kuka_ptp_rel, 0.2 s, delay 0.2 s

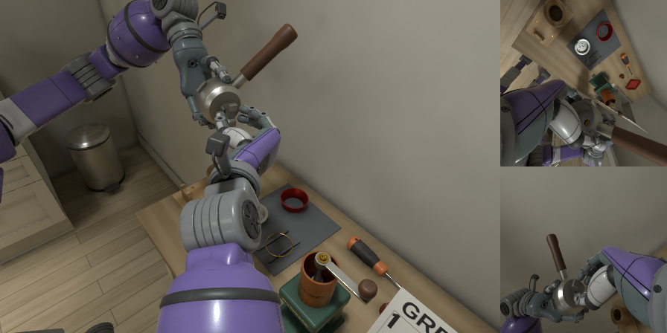R joints 111 57 -63 122 69 -27 123, 521 -11 367, 0 100 0, 98 0 -19, 24, tips 15 27 124, 24 66 125, 6 66 125, -10 40 66. L joints 118 42 -51 88 124 -86 149, 526 48 369, 1 -100 0, 12 1 99, 64, tips 20 -11 125, 20 -90 125, 4 -91 125, -12 -84 122. Torso joints 343. Base. Camera 346 -409 646, 34 67 -66, 89 -46 -1

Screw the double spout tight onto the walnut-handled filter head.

R: PTP_REL {A1 -0.02, A2 -0.08, A3 0.02, A4 0.00, A5 -0.11, A6 -0.06, A7 0.08}
L: GRIP(49.1)
L: SET_thumb({thumb_x -1.0, thumb_y -0.3, thumb_z 0.1})
